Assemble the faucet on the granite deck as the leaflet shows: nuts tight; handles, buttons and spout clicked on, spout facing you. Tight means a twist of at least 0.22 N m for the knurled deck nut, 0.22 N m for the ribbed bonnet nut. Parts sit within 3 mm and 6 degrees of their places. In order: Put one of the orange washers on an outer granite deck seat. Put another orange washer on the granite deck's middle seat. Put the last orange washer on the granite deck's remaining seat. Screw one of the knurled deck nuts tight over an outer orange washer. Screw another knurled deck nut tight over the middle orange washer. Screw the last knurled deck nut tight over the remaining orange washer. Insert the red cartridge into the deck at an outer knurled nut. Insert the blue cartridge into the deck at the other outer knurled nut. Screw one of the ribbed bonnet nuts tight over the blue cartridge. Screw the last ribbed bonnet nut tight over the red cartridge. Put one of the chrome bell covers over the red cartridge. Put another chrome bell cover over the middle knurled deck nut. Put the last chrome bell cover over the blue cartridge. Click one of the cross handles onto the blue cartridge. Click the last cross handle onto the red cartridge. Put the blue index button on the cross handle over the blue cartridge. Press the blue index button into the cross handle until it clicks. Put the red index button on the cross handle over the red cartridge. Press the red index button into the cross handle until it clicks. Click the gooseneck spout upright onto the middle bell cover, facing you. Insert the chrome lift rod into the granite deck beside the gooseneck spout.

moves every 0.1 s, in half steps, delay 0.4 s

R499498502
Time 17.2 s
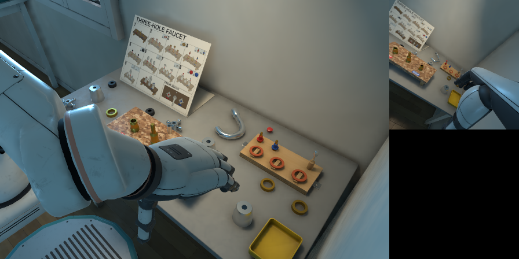C544 R494610319500600499568500574136t521485675i530648677m506649678r482650673l460647646e391526348

hold
Ri501500500m501500500r500485502l500497502
Ri503500500m502500500r501441491l502469509
Rm503500500r502417458l509424494
Ri502501500r503433425l510416453
Rr502472437l506450436
Rl501488454
Rl500502481
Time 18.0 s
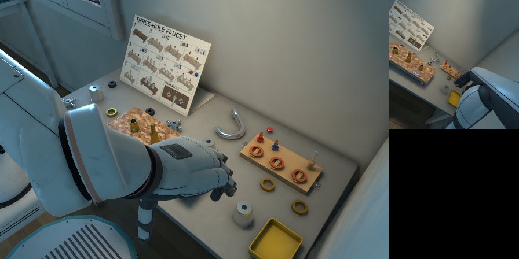C544 R494610319500600499568500574136t521485675i532648677m507649678r483603669l462623654e391526347

Ri501499500r500500497l501501494
R498492504500498500500t500506502i501494501m500494500l501501496
R499480506500494500500t500511501i500490500m500488500
R502478525500490500500t500511501i500494499m500488500
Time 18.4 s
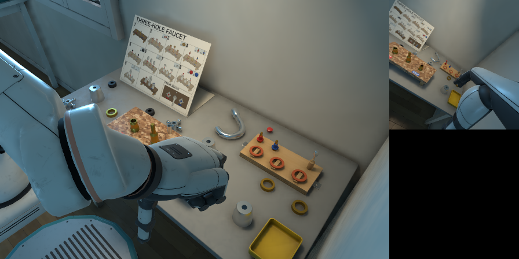C544 R494610319500600499568500574136t521484675i533648677m509649678r485557596l469554592e391526348

R504486550500486500500t500511500i500496498m500488500
R508494576500482500500t500511500i500493499m500488500
R513500595500476500500t500511500i500489500m500488500
R513504609500474500500t500511500i500489500m500488500
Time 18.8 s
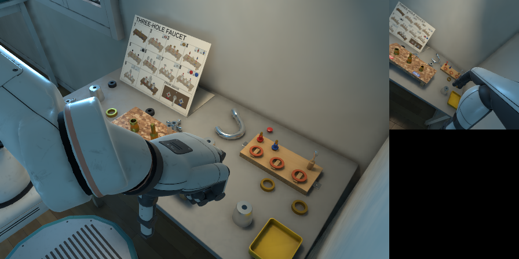C544 R494607320500600499565500576123t522493677i533636680m509640678r486557593l470555585e391526348

R513506609502474501500t500511500i500489500m500488500
R513506609503474499500t500510500i500489500m500488500
R513506609503472499500t500509500i500489500m500488500
R513508609503472499500t500510500i500490500m500495500
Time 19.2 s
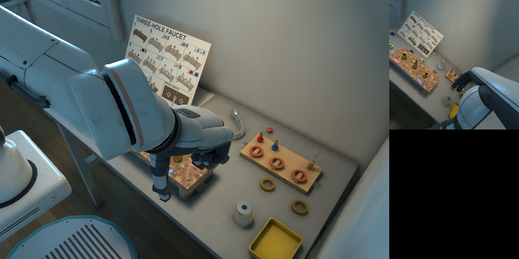C544 R497607337500600499553501585097t522507677i533626678m509624678r486557593l470555585e392525351

R513508609503474499500t500508500i500495500m500496500
R514508607503474499500t500503500i500497500
R514506607503474499500t500499500m500499500
R514508607502474501500t500505499i500495499m500497499r500501499l500500499
